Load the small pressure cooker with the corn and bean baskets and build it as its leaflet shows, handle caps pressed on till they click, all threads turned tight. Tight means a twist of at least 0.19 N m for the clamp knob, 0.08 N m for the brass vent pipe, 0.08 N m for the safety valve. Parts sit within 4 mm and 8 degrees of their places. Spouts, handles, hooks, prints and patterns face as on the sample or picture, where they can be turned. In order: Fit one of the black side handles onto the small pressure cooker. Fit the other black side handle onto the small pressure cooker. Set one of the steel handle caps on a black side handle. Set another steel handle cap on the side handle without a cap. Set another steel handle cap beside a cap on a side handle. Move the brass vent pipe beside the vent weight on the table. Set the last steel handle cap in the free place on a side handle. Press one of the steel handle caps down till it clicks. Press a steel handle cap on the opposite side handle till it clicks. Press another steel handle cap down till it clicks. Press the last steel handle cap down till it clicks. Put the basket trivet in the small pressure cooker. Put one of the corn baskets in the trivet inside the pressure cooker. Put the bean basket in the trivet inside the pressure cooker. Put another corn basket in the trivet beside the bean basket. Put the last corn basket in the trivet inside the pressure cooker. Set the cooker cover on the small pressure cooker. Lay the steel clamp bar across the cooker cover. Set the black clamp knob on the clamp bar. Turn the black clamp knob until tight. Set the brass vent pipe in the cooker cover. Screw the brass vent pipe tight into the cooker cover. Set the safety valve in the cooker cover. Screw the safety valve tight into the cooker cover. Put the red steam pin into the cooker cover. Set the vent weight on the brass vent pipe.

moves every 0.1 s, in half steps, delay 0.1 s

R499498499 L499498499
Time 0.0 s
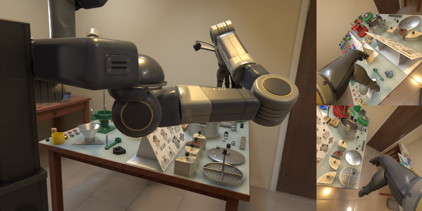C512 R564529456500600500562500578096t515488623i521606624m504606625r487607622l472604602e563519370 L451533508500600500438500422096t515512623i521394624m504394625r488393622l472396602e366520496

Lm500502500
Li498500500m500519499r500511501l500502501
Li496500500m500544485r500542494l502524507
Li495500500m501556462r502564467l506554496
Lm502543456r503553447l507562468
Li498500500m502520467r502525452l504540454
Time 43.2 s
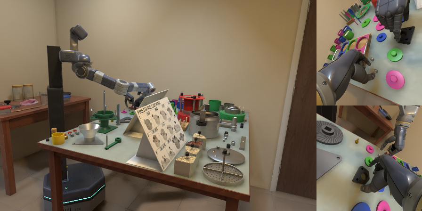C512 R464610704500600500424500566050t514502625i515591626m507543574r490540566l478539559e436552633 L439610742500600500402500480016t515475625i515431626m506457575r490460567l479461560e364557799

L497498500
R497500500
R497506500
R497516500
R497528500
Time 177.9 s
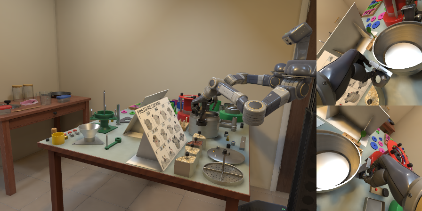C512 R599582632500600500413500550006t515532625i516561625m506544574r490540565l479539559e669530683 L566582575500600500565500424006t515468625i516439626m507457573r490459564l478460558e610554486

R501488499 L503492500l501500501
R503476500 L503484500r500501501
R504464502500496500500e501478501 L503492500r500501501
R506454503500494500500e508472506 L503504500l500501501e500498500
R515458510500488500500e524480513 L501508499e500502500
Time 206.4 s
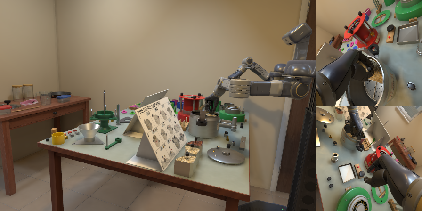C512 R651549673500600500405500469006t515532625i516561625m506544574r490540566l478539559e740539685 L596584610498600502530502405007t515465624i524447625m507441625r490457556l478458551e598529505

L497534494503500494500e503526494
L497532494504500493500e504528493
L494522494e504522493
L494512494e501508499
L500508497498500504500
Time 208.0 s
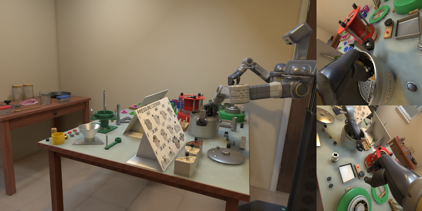C512 R651550673500600500405500469006t515532625i516561625m506544574r490540566l478539559e740539685 L595595610497600502530503405007t515465624i524447625m507441625r490457556l478458551e599536505

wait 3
L501498499t500494498i500502499m499505498
Lt500501500i500501500m500501500
Lt500502500i500498500m500498500
Lt500502500i500497500m501497500
Lt500503500i500495500m500496500
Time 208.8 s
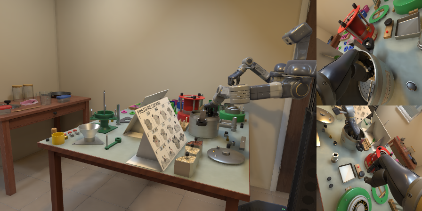C512 R651550673500600500405500469006t515532625i516561625m506544574r490540566l478539559e740539685 L595595609497600502530503405009t515467624i524446626m506440626r490457556l478458551e599536505

Lt500505500i501489500m500495500r500501502l500501501
Lt500503500i500491500m500497500r501503503l500500503
Lr500502506l500501504
Li499498500r500501504l501503504
Lr500500503l501502505
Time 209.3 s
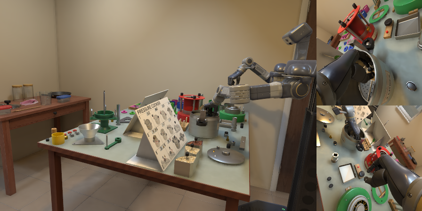C512 R651550673500600500405500469006t515532625i516561625m506544574r490540566l478539559e740539685 L595595609497600502530503405021t514471624i524436625m507435626r490460559l478459554e599536505

Lr500500502
Lr500500502
Lr500500502l500500502
Lr500500502
Lr500500502
Lr500500502
hold
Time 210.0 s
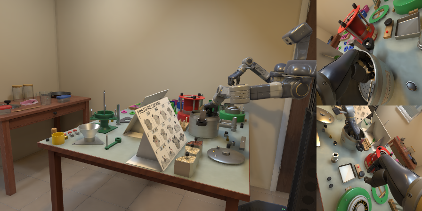C512 R651550673500600500405500469006t515532625i516561625m506544574r490540566l478539559e740539685 L595595609497600502530503405022t514471624i524435625m507435626r490460566l478461560e599536505

L501498499
hold
L501498499
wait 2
L501486499t501504500i500496500m500495500
L501468499
L503444497500490500500e497468503
L502424496500478500500t500502500e496450504
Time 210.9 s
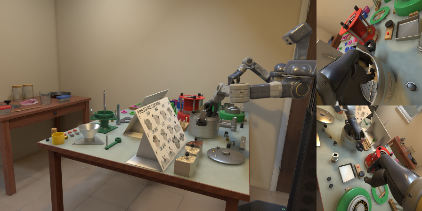C512 R651549673500600500405500469006t515532625i516561625m506544574r490540566l478539559e740539685 L595588609497600502533503406029t515475624i524431625m507431626r490460566l478461560e599533505

L502418490500470500500e497450503
L500422483501466499500e501450501
L495438469501464499500
L494458453499464499500
L493476438499466499500
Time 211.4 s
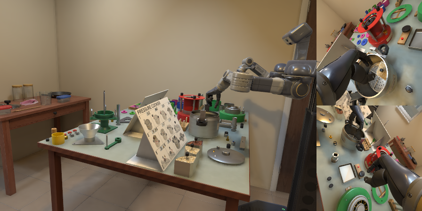C512 R651550673500600500405500469006t515532625i516561625m506544574r490540566l478539559e740539685 L595570603497600501562503421030t515476624i524431625m507430626r490460566l478461560e599520503

L492494425499466499500
L489510413500464500500e520492442
L488520406500464500500e524498435
L488526404499464499500e527506430
L485526403500464497500e533508436
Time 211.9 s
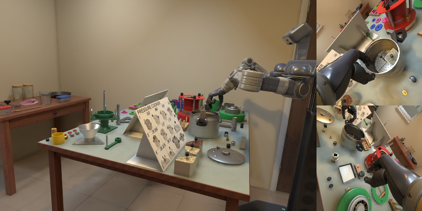C512 R651549673500600500405500469006t515532625i516561625m506544574r490540566l478539559e740539685 L592572582498600501583502444030t515476624i524431625m507430626r490460566l478461560e604519490

L479524406499464499500e534510437
L474520409500464500500e537508446
L465520412500464500500e538508447
L460518414499466499500e536510454
L454516417499466499500e533508463
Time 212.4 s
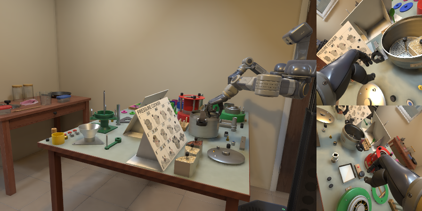C512 R651550673500600500405500469006t515532625i516561625m506544574r490540566l478539559e740539685 L584579557499600500597501476030t515476624i524431625m507430626r490460566l478461560e614521472

L447516418500464500500e530504468
L441514421500464500500e523508478
L438512424500464500500e517506483
L437512425500464500500e512508489
L438512426500464500500e507506493
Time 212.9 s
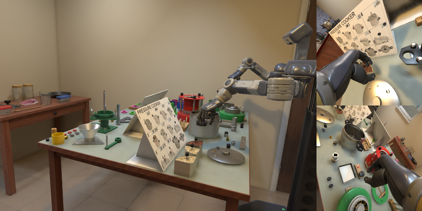C512 R651549673500600500405500469006t515532625i516561625m506544574r490540566l478539559e740539685 L566583533500600500599500514030t515476624i524431625m507430626r490460566l478461560e623524463

L445510434500468500500
L455510444500474500500
L468512461500478500500
L481518474500484500500
L492522488499490501500
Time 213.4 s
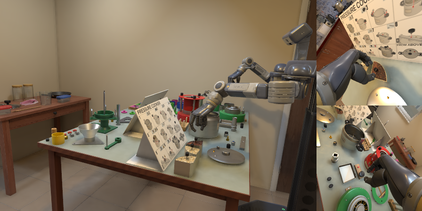C512 R651549673500600500405500469006t515532625i516561625m506544574r490540566l478539559e740539685 L555587520501600501593499536030t515476624i524431625m507430626r490460566l478461560e623526462

L499522499
L503514500
L501504499
hold
hold
hold
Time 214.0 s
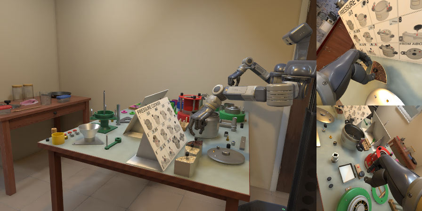C512 R651549673500600500405500469006t515532625i516561625m506544574r490540566l478539559e740539685 L554591519500600500592500539030t515476624i524431625m507430626r490460566l478461560e622529463

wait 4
L503506500e499498501
L501516501e496502504
L500526500500502500500
L501532499
L501528499
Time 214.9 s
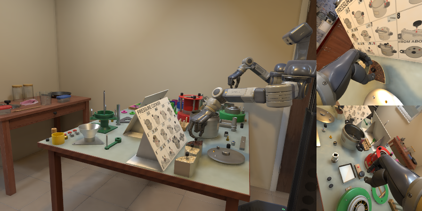C512 R651550673500600500405500469006t515532625i516561625m506544574r490540566l478539559e740539685 L554595519500600500593500538030t515476624i524431625m507430626r490460566l478461560e622530463

L500520500501502501500
hold
L501500499500500500500
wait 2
Lt500496500i500504500m500505500
Lt500495500i500505500m500506500
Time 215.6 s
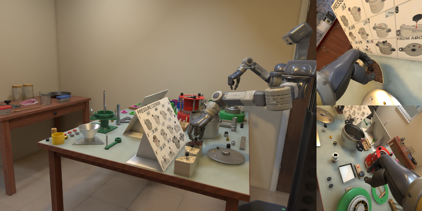C512 R651549673500600500405500469006t515532625i516561625m506544574r490540566l478539559e740539685 L554599519500600500593500537030t515476624i524431625m507430626r490460566l478461560e622533464

Li500505500
Lt500496500i500505500m500506500
Lt500496500i500505500m500506500
Li500505500m500506500
L500500497t500496500i500505500m500506500
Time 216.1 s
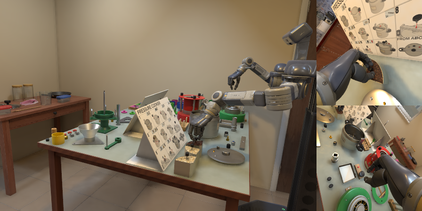C512 R651549673500600500405500469006t515532625i516561625m506544574r490540566l478539559e740539685 L554599519500600500593500537016t515470624i524438626m507439626r490460566l478461560e622533464

Lt500496500i500505500m500501499
Lt500501500i500506500
Li500506500
Lt500496499i499502499m499503499
Lt500489497i499503498m499506498r500499498l501500498
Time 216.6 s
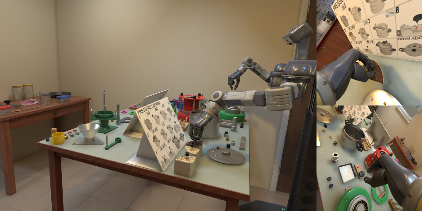C512 R651549673500600500405500469006t515532625i516561625m506544574r490540566l478539559e740539685 L554599519500600500593500537011t515469625i524445626m507441625r490460566l478461560e622533464

Lr500500497
Lt501491498m500504499l501500497
Lt501491498r500500497
Lt501490497i499505498m500505498r500500497l501500497
Lr500500497
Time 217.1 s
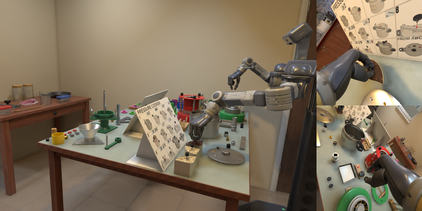C512 R651549673500600500405500469006t515532625i516561625m506544574r490540566l478539559e740539685 L554599519500600500593500537008t516466624i524444625m506442625r490460563l479461557e622533464

L501496499r500500497l500500498
L501484499r500500497l500500498
L503470500500502500500
Re500500500 L503454500500514500500t500489496i498505498m500506497r500499498l500499498e512468489
Re500498500 L503440497500528500500t500487496i498506498m499507497r500499498e522460479
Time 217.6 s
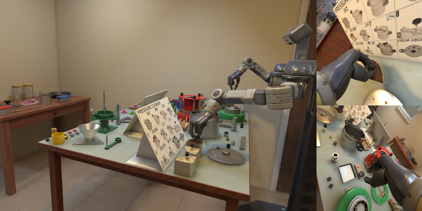C512 R650549673500600500405500469006t515532625i516561625m506544574r490540566l478539559e740539685 L554595519500600500594499535008t516466624i524445625m506443625r490460559l479461553e622532463

Re499498501 L503434500500536500500t501486496m499508497e527464477
L503436500500538500500r500499499l500499499e529470478
L501436499501538501500e529472481
L501438499501536501500i498507497m500508496r499499499l500499499e527476482
L503438500500536500500e523480486
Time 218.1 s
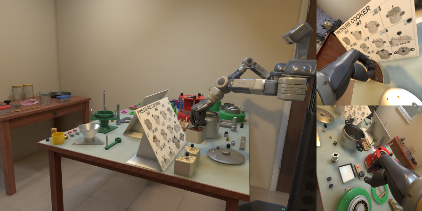C512 R651549673500600500405500469006t515532625i516561625m506544574r490540566l478539559e740539685 L554578519500600500600500502007t516466624i524445625m506443626r490459557l478459552e630522458

L501436501500538500500e517482492
L503438500500538500500r500498499e514484495
L503440500500536500500
L504444504500536500500
L507448510500536500500
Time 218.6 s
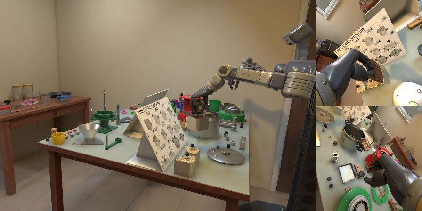C512 R651549673500600500405500469006t515532625i516561625m506544574r490540566l478539559e740539685 L554561519500600500594500467007t515466624i523445625m506443625r490457556l478459551e635518455

L510454516500536500500
L512460519500536500500
L515464524500538500500e484500510
L518468530500538500500e481498512
L520472536500536500500e478498515
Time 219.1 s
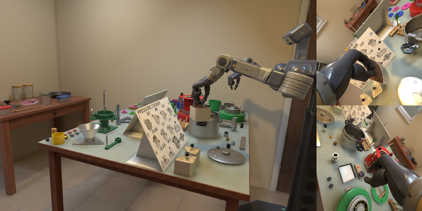C512 R651549673500600500405500469006t515532625i516561625m506544574r490540566l478539559e740539685 L557549526500600500574500433007t515466624i523445625m506443625r490457556l478459551e631518457

L522478540500536500500
L524480546500536500500
L524486549500536500500
L526488550500536500500t500487496i499506498
L527490552500536500500e470498526
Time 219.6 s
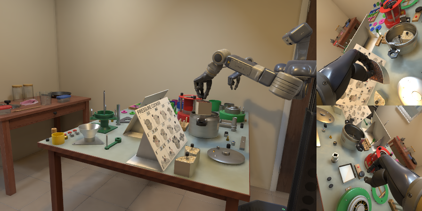C512 R651549673500600500405500469006t515532625i516561625m506544574r490540566l478539559e740539685 L563545537500600500550500413007t515466624i523445625m506443625r490457556l478459551e625520461

L529490553500536500500
L529490553500536500500
L529490553500536500500
L529488553501536499500
L529488553500536500500e468494542
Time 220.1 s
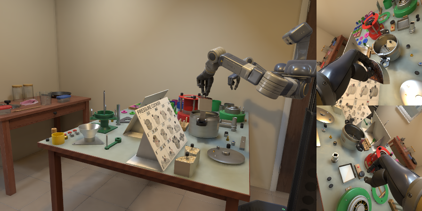C512 R651549673500600500405500469006t515532625i516561625m506544574r490540566l478539559e740539685 L570543552500600500517500401007t515466624i524445625m506443625r490457556l478459551e616520469

L530490552500536500500e468490545
L530488552500536500500e468496547
L527488552500536500500e466498554
L527490552500536500500e469500554
L527490552500536500500e470496559
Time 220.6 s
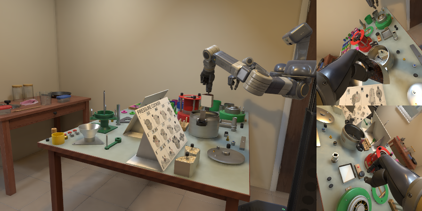C512 R651550673500600500405500469006t515532625i516561625m506544574r490540566l478539559e740539685 L577541567500600499481499402007t515466624i524445625m506443625r490457556l478459551e608520482

L527490552500536500500e473494562
L529492550500536500500e477494560
L526494544500536500500e480496560
L523500542500536500500e483500560
L520508536500536500500e486502558
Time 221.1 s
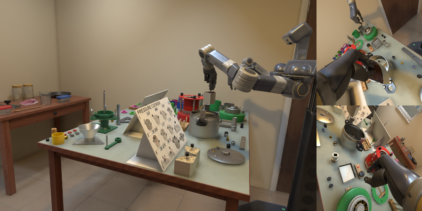C512 R651550673500600500405500469006t515532625i516561625m506544574r490540566l478539559e740539685 L584539581500600499448499414007t515466624i524445625m506443625r490457556l478459551e601518498

L519514532500536500500m500509495e489506555
L515520527501536499500e490510554
L512526521501536501500e493514548
L511534514501536501500e493512545
L510540510500536500500
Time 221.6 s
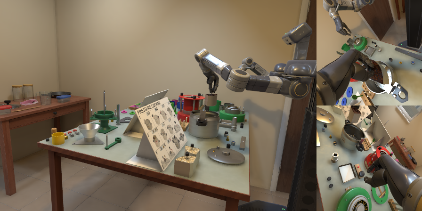C512 R651550673500600500405500469006t515532625i516561625m506544574r490540566l478539559e740539685 L588546590500600500422499438007t515466624i524445625m507443625r490457556l478459551e598521512

L506544506500536500500
L504548502500534500500
L501542499500526500500
L502530496500516500500
L503514497
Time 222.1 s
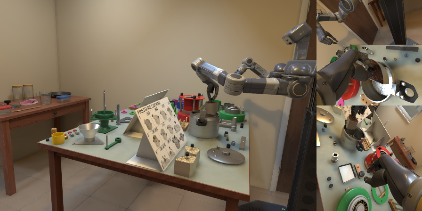C512 R651550673500600500405500469006t515532625i516561625m506544574r490540566l478539559e740539685 L588558592500600499407500463007t515466624i524445625m507443625r490457556l478459551e597526521

hold
hold
hold
hold
L502498496
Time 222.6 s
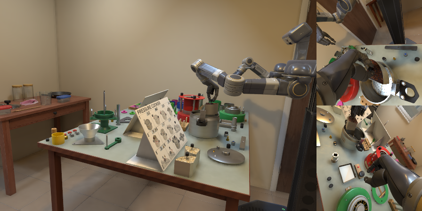C512 R651550673500600500405500469006t515532625i516561625m506544574r490540566l478539559e740539685 L589560592500600499406500465007t515466624i524445625m507443625r490457556l478459551e597528522

hold
L503496494
L502496496
hold
hold
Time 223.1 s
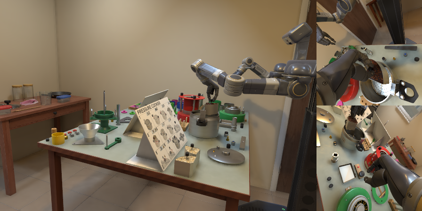C512 R651550673500600500405500469006t515532625i516561625m506544574r490540566l478539559e740539685 L588560591500600499407500464007t515466624i524445625m507443625r490457556l478459551e597528522

L504508496501502504500e500500492
L507522493503502506500e500506483
L504540493503502503500e500522489
L502556496t500486495i499504498e502532493
L502564496e503534492
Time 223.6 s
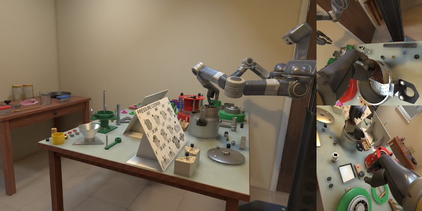C512 R651549673500600500405500469006t515532625i516561625m506544574r490540566l478539559e740539685 L589567591497600501406498466007t515466624i524445625m507443625r490457556l478459551e597530519

L503566497e504536493
L501564499e504534499
L501558499e504528499
L501546499497500500500e504520504
L500536500496500498500e503514514
